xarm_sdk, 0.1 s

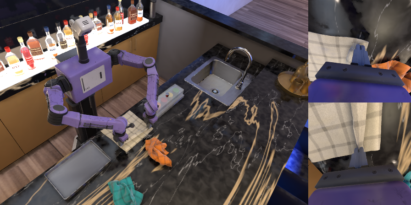R 537 -133 27, 0 0 -100, 100 0 0, 3. L 576 98 28, 0 0 -100, 100 1 0, 2. Base. Camera 1129 -627 1261, -40 55 -73, 75 66 8
right.set_servo_cartesian([536.8, -132.6, 26.6, -179.9, -0.2, 90.2])
right.set_gripper_position(23)
left.set_servo_cartesian([575.6, 98.1, 28.4, -180.0, 0.1, 90.3])
left.set_gripper_position(22)
base.move(0.0, 0.0, 0.0)

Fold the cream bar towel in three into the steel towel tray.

right.set_servo_cartesian([534.8, -132.7, 26.4, -179.8, -0.2, 90.2])
right.set_gripper_position(123)
left.set_servo_cartesian([572.2, 97.5, 28.2, -179.9, 0.1, 90.3])
left.set_gripper_position(122)
base.move(-0.1, 0.0, 0.0)
